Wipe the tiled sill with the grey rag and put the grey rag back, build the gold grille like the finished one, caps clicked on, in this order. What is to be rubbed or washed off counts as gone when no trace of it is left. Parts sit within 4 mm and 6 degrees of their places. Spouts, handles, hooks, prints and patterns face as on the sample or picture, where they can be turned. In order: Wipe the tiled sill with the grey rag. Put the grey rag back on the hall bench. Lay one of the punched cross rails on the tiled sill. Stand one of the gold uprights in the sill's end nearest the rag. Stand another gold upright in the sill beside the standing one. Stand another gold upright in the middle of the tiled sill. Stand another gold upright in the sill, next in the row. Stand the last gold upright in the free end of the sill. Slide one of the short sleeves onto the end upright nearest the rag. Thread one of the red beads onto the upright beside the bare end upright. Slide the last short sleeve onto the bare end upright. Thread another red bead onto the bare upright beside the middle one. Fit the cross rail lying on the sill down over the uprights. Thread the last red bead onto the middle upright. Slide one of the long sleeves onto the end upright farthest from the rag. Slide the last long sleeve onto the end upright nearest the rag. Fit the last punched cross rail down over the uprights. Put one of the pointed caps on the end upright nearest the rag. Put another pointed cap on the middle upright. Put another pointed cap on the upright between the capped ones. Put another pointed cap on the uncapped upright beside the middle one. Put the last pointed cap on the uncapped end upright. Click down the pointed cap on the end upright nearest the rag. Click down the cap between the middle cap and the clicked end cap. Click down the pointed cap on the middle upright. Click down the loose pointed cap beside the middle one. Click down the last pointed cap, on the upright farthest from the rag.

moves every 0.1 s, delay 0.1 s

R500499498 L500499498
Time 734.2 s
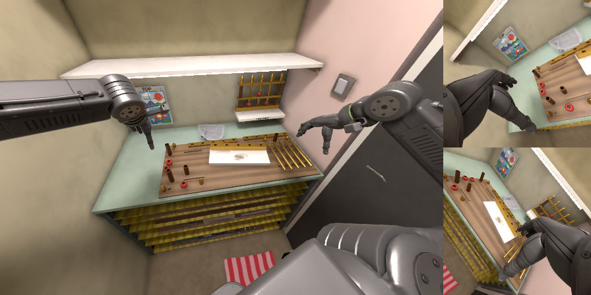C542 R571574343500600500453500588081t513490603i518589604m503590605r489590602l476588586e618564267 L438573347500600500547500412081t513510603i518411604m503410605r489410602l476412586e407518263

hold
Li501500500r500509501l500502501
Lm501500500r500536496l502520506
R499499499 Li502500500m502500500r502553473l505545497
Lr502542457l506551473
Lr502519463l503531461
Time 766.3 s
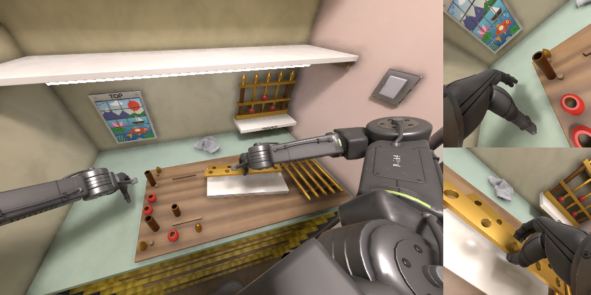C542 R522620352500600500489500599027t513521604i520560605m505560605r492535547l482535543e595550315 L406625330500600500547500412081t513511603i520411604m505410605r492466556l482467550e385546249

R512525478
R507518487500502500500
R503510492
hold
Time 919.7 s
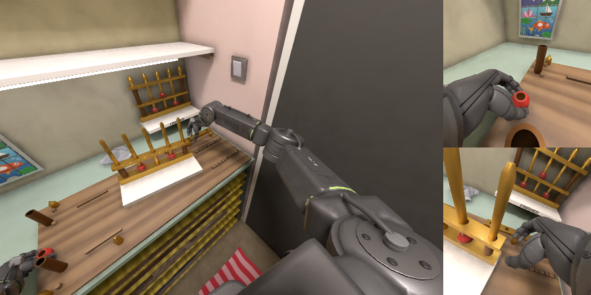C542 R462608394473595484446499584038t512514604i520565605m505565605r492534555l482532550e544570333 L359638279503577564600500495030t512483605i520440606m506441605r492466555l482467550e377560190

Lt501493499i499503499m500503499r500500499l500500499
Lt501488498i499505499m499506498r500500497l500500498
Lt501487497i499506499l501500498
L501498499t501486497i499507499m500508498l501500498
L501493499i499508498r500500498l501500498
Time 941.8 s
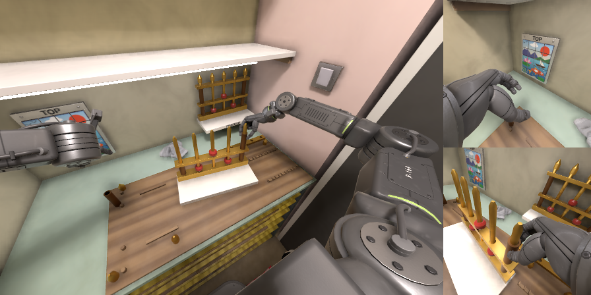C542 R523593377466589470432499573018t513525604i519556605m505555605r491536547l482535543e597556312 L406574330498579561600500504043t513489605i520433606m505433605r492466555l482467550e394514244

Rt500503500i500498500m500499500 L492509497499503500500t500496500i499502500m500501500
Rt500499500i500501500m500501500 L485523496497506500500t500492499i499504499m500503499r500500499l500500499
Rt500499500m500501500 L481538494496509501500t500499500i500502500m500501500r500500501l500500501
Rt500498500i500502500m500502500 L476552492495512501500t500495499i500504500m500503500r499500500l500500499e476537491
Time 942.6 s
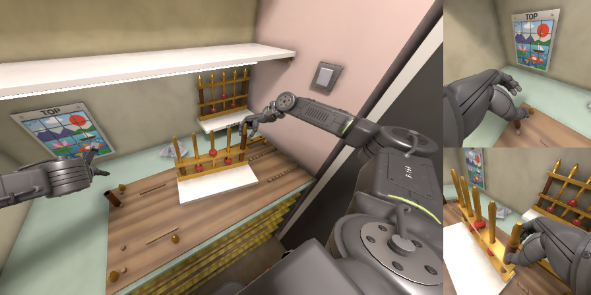C542 R523593377466589470432499573027t512520605i520560605m506559605r491536547l482535543e597556312 L397595327507583555599500486034t513484604i520437605m505437605r492466556l482467550e383529239

R516492512r501498504 L484548484496511501500e485544479
R515493512r501498503l501498504 L490535489497508501500e491530486
R512494509r500499503 L495524493498506500500e496518493
R507496505l500500501 L498514497e499509499
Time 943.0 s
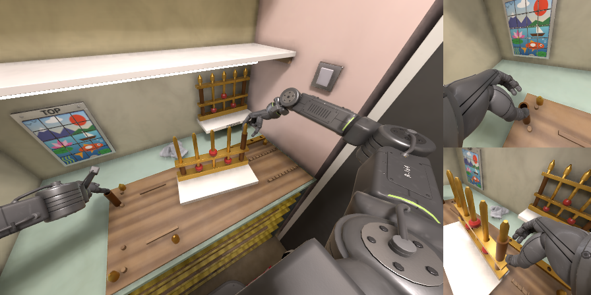C542 R528591381466589470432499573033t512517604i520562605m506562605r492533552l482533548e597556313 L391613322514586549596500473036t513485604i520437605m505436605r492466556l482467550e378545232

Rr500500502l500500502 L499507498
hold
hold
Rr500500501
hold
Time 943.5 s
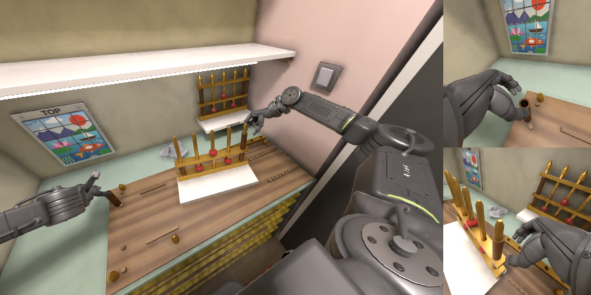C542 R529591382466589470432499573033t512517604i520562605m506562605r492533555l482533550e596555314 L391615322515587548596500471036t513485604i520437605m505436605r492466556l482467550e377547231

hold
hold
R501499499 L500499499
L500499500
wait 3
L500505499
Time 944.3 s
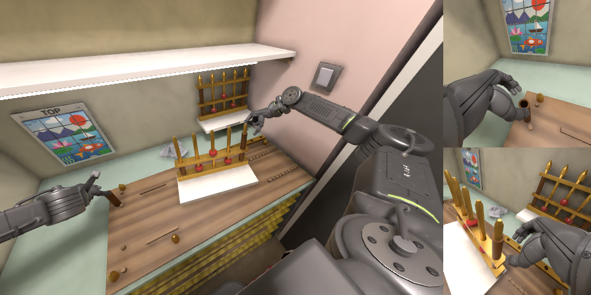C542 R529591382466589470432499573033t512517604i520562605m506562605r492533555l482533550e596555314 L391615322515586548596500471036t513485604i520437605m505436605r492466556l482467550e377547232

L501511500
L501519501
Re499499501 L502523502e502521507
L502522501e502520506
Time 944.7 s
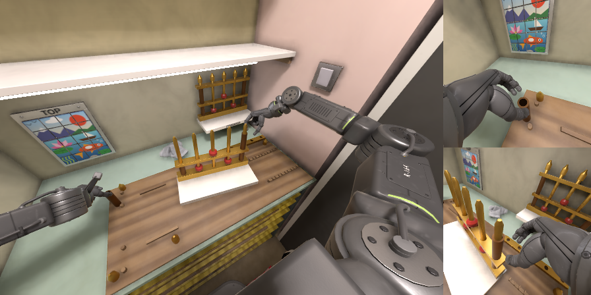C542 R529591382466589470432499573033t512517604i520562605m506562605r492533555l482533550e596555314 L391618322515586548596500471036t513485604i520437605m505436605r492466556l482467550e377549233

L501518501500500501500e502517505
hold
R500499499 L500505499
hold
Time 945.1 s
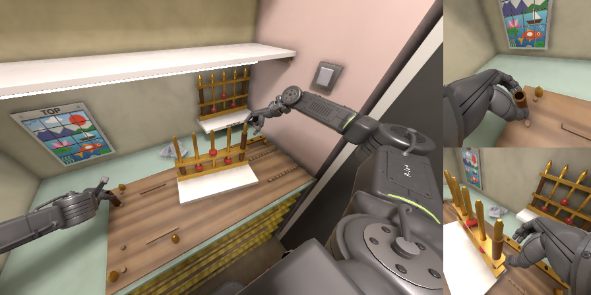C542 R529590382466589470432499573033t512517604i520562605m506562605r492533555l482533550e596555314 L392624323514587548596500471036t513485604i520437605m505436605r492466556l482467550e378554234

Lt500497500i500503500m500502500
Lt500492500i500508500m500508500
Lt500494500i500506500m500506500
Lt500495500i500502500m500502500r500500499l500500499
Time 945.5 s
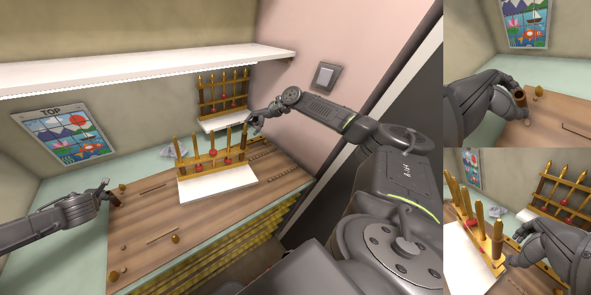C542 R529591382466589470432499573033t512517604i520562605m506562605r492533555l482533550e596555314 L392625323514587548596501471030t513482604i520440605m505439605r492466556l482467550e378554234

Lt500500501i500502500m500501500
Lt500497500i500505500m500504500
Lt500496500
Lt500499500i500501500m500504501r500500501
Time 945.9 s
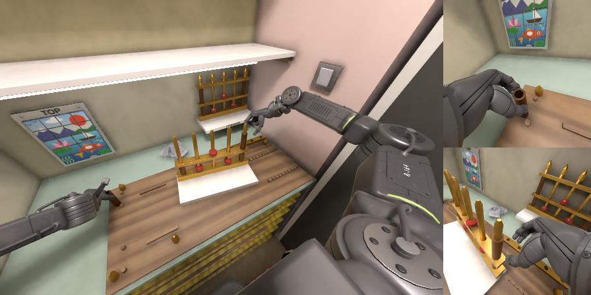C542 R529591382466589470432499573033t512517604i520562605m506562605r492533555l482533550e596555314 L392625323514587548596501471022t513478605i520444606m505443605r492466555l482467550e378554234

Lt500494498i499502499m500500499r499500500
L500500499t501488497i499505498m500502498r500500498l500500498
L500499499t501484496i499507498m500504498l501500498
L500494499t501487496m500506498r500500498
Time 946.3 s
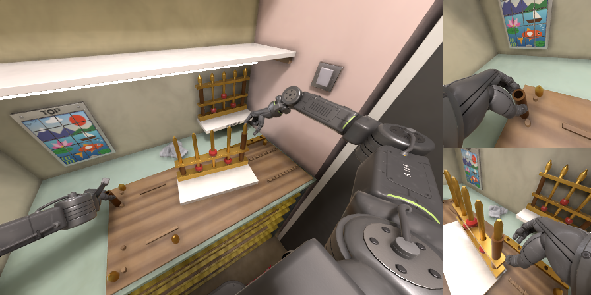C542 R529591382466589470432499573033t512517604i520562605m506562605r492533555l482533550e596555314 L392625323514587548596501471020t512477604i520445605m505444605r492466555l482467549e378554234

L501486500i499508498r500500498l501499498
L507474503500503500500r500500498
L515464508500506500500t502488497r500500498l500500498
L526456515500510500500e504477509
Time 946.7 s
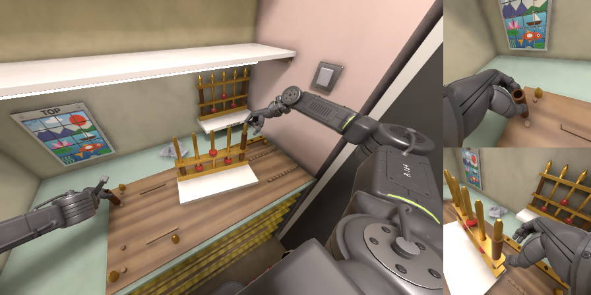C542 R529591382466589470432499573033t512517604i520562605m506562605r492533555l482533550e596555314 L392621324514587548595501470019t512476604i520446605m505444605r492466552l483466546e378553234

L535453521500512500500i499507498r500500498l500500498e508474517
L542451524500513500500e510472520
L546451525500514499500e513474523
L547451524500515499500t502487496r500499498l500499499e513475521
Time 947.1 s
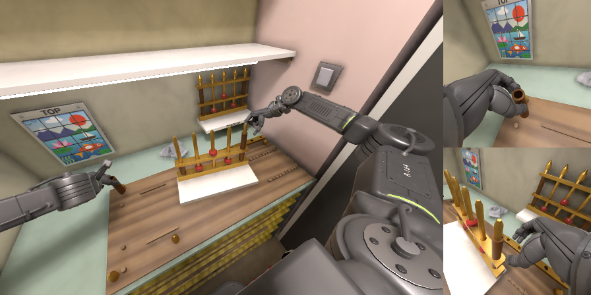C542 R529590382466589470432499573033t512517604i520562605m506562605r492533555l482533550e596555314 L402607330520587546591501459019t512476604i520446605m505444605r492466550l482466544e379545238

L547451523500516500500e516475523
L547451523501516500500e517475522
L547451522501516500500e518475521
L547451521500517500500r499499499l500499499e520475521
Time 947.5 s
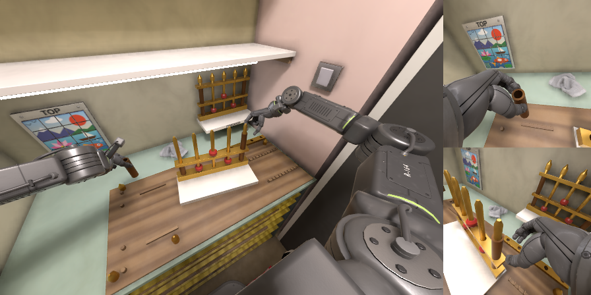C542 R529591382466589470432499573033t512517604i520562605m506562605r492533555l482533550e596555314 L417592338527587541583500445019t513476604i520446605m505444605r492465548l482466544e384537244

L548450521500518500500e521476520
L548450520500518499500e522478520
L548450519501518499500e523480520
L547451519501518499500e524482520
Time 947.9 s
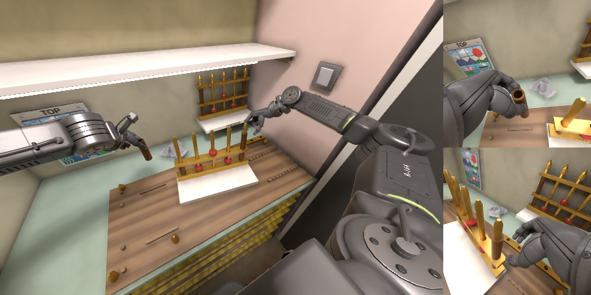C542 R529590382466589470432499573033t512517604i520562605m506562605r492533555l482533550e596555314 L432576345534587535572500430019t513476604i520446605m505444605r491464547l482465543e390529251

L546454517501518500500e525484520
L542461515500517500500e523488519
L537469512501515500500e521492517
L527482508501511499500
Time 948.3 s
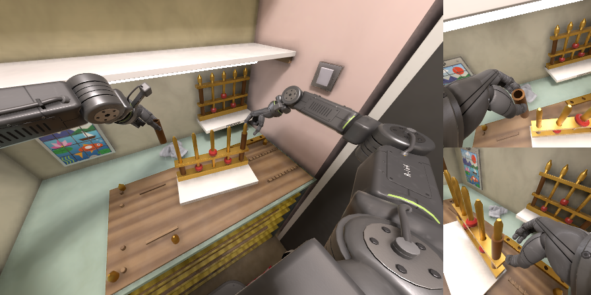C542 R529590382466589470432499573033t512517604i520562605m506562605r492533555l482533550e596555313 L447562351541587528557500417019t513476604i520446605m505444605r491464547l482465543e398523257

L518493505501508499500
hold
R499499498
hold
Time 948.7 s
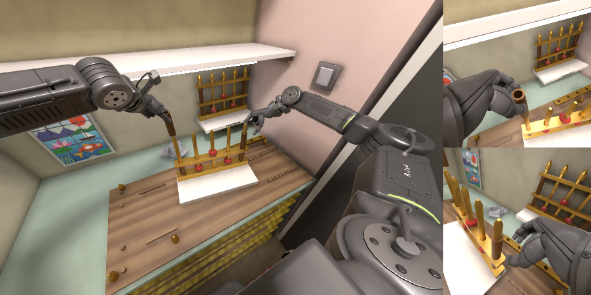C542 R529590382466589470432499573033t512517604i520562605m506562605r492533555l482533550e596555313 L454558353544587524548500412019t513476604i520446605m505444605r491464547l482465543e401523260

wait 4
L499500498
hold
hold
L500502497500500502500
L500506497500500504500
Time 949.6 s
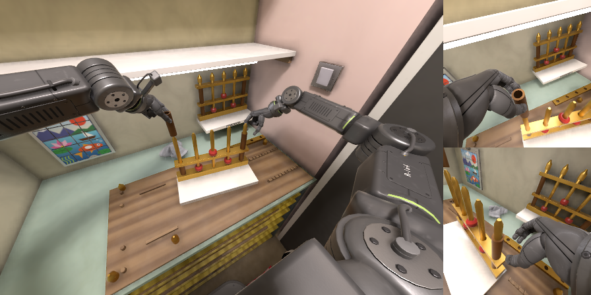C542 R529590382466589470432499573033t512517604i520562605m506562605r492533555l482533550e596555313 L455558354544586524547500412019t513476604i520446605m505444605r491464547l482465543e401523260

L501511497
L500516497500500503500
L500520498
L500525498
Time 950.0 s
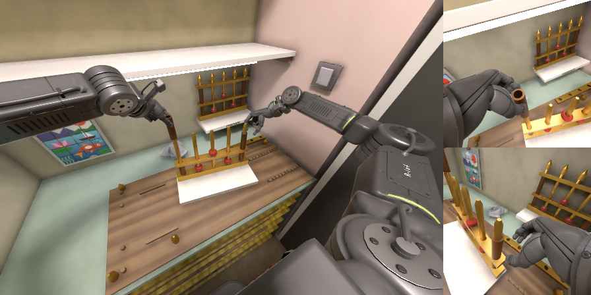C542 R529590382466589470432499573033t512517604i520562605m506562605r492533555l482533550e596555313 L455562353541588524547502412019t513476604i520446605m505444605r491464547l482465543e402523261

L500536498
L500547498e498521508
L500554498e498524508
L500555498e499526509
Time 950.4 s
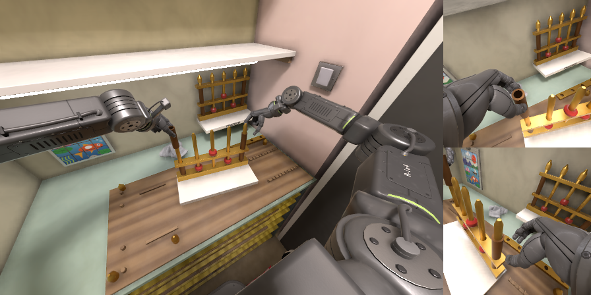C542 R529591382466589470432499573033t512517604i520562605m506562605r492533555l482533550e596555313 L455574353540588524547502412019t513476604i520446605m505444605r491464547l482465543e401528262

L500548498e500524508
L500539498
L500528498
L500519498
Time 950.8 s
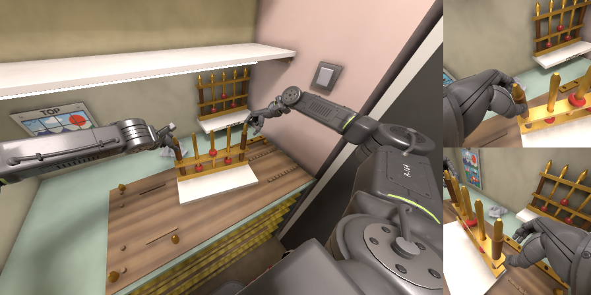C542 R529591382466589470432499573033t512517604i520562605m506562605r492533555l482533550e596555313 L455590353540588523547502412019t513476604i520446605m505444605r491464547l482465543e400536265

hold
hold
Lt503488497m500507497r500499500
hold
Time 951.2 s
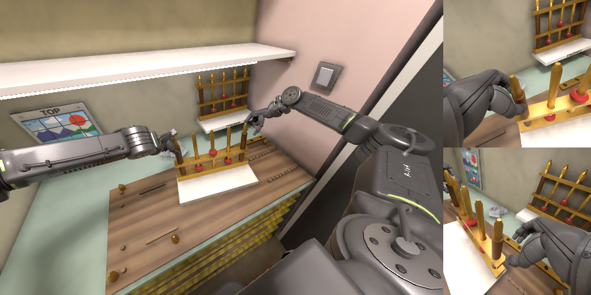C542 R529591382466589470432499573033t512517604i520562605m506562605r492533555l482533550e596555313 L455593353540588524547502412019t513476604i520446605m505444605r491464547l482465543e400539265

hold
R499493498500501500500 Lt500493499i499504499m500503499
R499486498501502500500 Lt499500500i500499500m500499500r500501500
R498472497502504499500 Lt499500500m500498500
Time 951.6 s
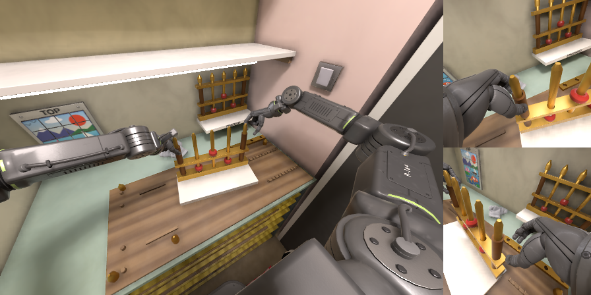C542 R529590382466589470432499574033t512517604i520562605m506562605r492533555l482533550e596555313 L455593353540588524547502412020t514477605i520446605m505445604r491464547l482465543e400539265

R497459495502506499500 L500500498t500501499i500498500m500498500
R493447490503508499500 Lt500502499i500498500m500498500
R488441485503510498500 L498499498t500502500i500497500m500497500
R480444476503511498500 L494498496t500505500i500494500m500495500r500500502l500501503
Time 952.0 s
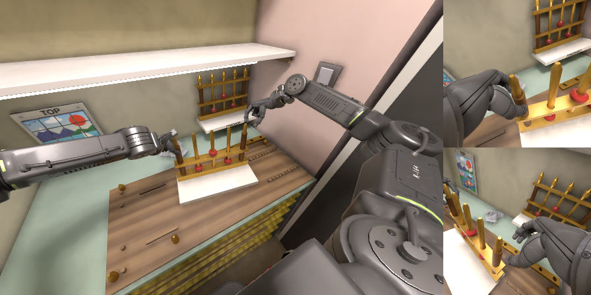C542 R528580381465590474436498577033t512516604i520562605m506562605r492533555l482533550e597552312 L455593353540588524547502412023t513479604i520443606m505442604r491465547l482465543e400539265

R472453466502512498500 L487495492r500501503
R463471457502512497500 L476492485500499500500m500498501r500502504l501502505
R458487451501512497500 L465489479499498501500r500501505l500501503e478492476
R456503449501512497500 L453490474498496502500l500500502e474489469
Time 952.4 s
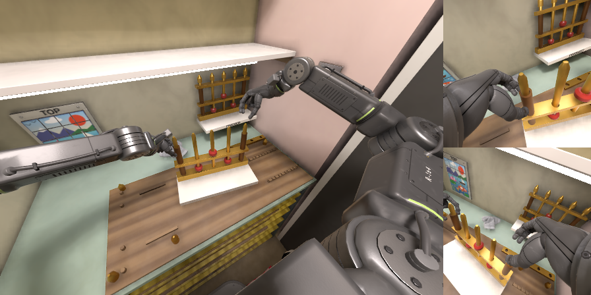C542 R521564373465592481447497585033t512516604i520562605m506562605r492533555l482533550e599549311 L452592351540588524547502412033t513483604i520438606m505438605r492466550l482466546e397538263

R456514449500512498500 L444493472497495503500r500499503l500500501e473488464
R458521451500512498500 L438498470496493504500r500500502l500500501
R461523454500511498500e487499512 L435501470495493505500
R466521460499509498500 L435503470495492505500l500500501
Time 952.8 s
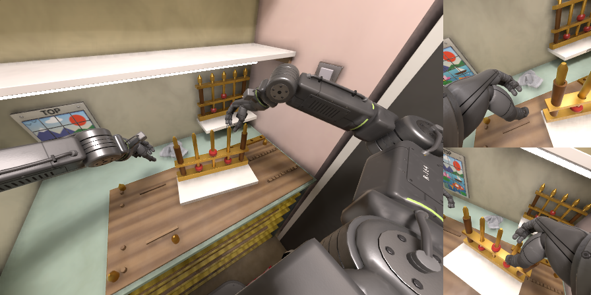C542 R506568356466593487460498592033t512516604i520562605m506562605r492533555l482533550e598549312 L433590342536590523552501415033t513483604i520437606m505438605r492466555l482467549e389535252

R471516466499508498500 L437503471496493505500
R479511474 L444503474496493504500l501500501
R485506482500504499500 L453502478497494503500l501501501e488500473
L466502484498496503500
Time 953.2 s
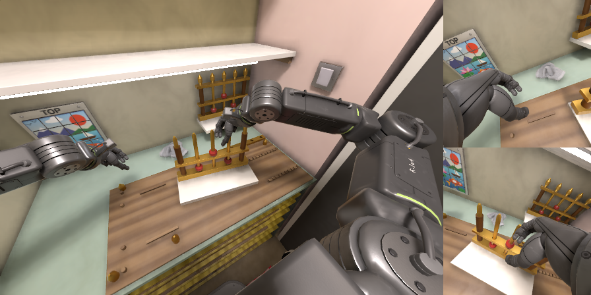C542 R498573346467594489467500595033t512516604i520562605m506562605r492533555l482533550e593549316 L416591335530593522558500419033t513483604i520437606m505438605r492466555l482467549e382535239

R497501495 L477501489498497502500
hold
hold
L498500498
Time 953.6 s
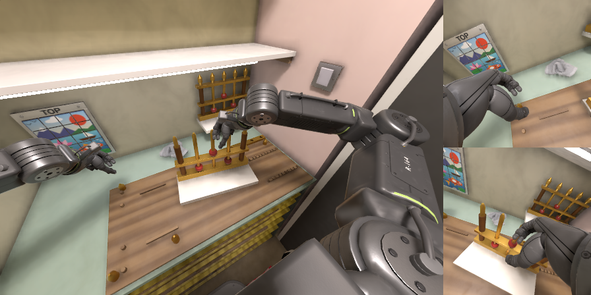C542 R496574344468594490469500595033t512516604i520562605m506562605r492533555l482533550e592548318 L406592330527594521561500421033t513483604i520437606m505438605r492466555l482467550e380535234

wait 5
L501499499
hold
R500499498
L501499499
hold
hold
